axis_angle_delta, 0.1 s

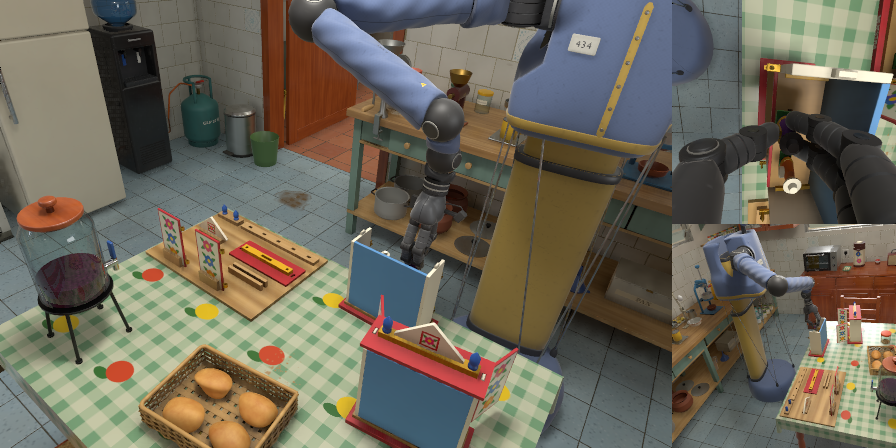R 581 -245 197, 16 -2 -99, 98 -8 16, 6, tips 0 -16 176, 15 11 178, -15 15 178. Base. Camera 1488 9 880, -74 -40 -55, -51 86 6

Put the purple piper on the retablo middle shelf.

position: 0.8 -0.2 -0.3; rotation: 0.05 -0.34 -0.94 1.6; gripper: 0.0; thumb: 0.0 1.0 -0.4; index: 0.0 -0.5 -0.2; middle: 0.0 -1.2 -0.5
